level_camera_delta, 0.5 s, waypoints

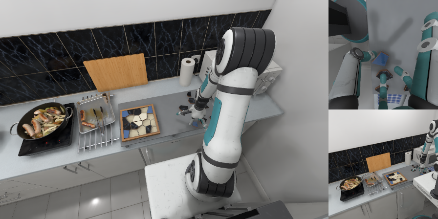R 204 785 479, -1 100 1, 61 0 79, 59, tips 0 -37 147, 113 -37 129, 22 30 146, -22 30 147, -112 -37 129. Base. Camera 898, 0 81 59, 100 0 0

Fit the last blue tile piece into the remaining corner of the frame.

R514508496500493499501t500500500i500500500m500500500r500500500l500500500 B500500500
